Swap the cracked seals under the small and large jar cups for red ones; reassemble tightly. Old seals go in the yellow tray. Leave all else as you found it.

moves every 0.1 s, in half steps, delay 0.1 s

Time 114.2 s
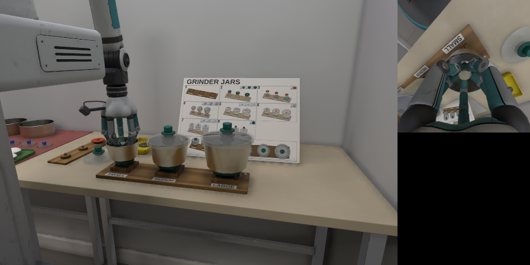C516 R442563441500600500545500589022t500484647i517494646m512517646r488516646l483494646e438403410

R501498503503604499500
R501500503501604498500
R503500502500604500500
R503498502502606501500
R504500500503606499500
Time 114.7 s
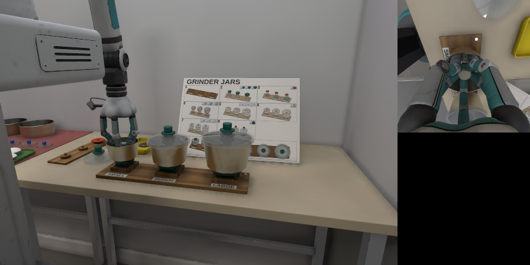C516 R442563441500600499599500513022t500484647i517494646m512517646r488516646l483494646e438403410

R504500500501604498500
R503500499500606500500
R504500497500610500500
R504500497500610500500
R504500497500610500500
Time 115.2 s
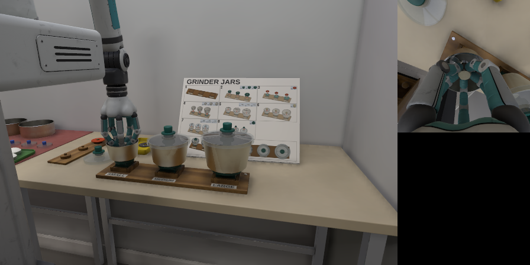C516 R442563442500600499565499424022t500484647i518494646m512517646r488516646l483495646e439403410

R505500496500600500500
R503500495500584500500
R503500495500554500500
R503500495498524499500
hold
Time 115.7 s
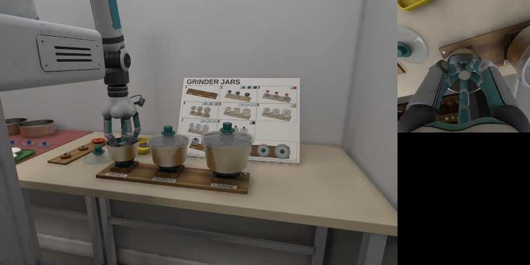C516 R442563442500600499507500400022t500484647i517494646m512517646r488516646l483495646e439403410

hold
R501498494500500500500t501518490i477507485m484481486r517481485l521507486
R501496494t500508496i489503494m492491494r508491494l510503494
R501490494t500499500i499500500m499500500r500500501l500500501
R501482494500494500500i501500500m500501500r500501500l499500500
